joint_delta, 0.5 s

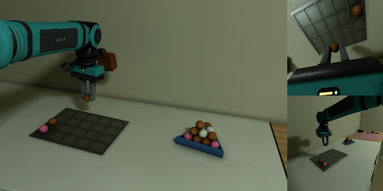R joints -16 20 78 0 81 10, 831 226 114, 0 0 -100, -12 99 0, 26. Camera 166 -444 558, 76 50 -42, 56 -83 5

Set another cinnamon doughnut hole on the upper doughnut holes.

R602529445499526398499
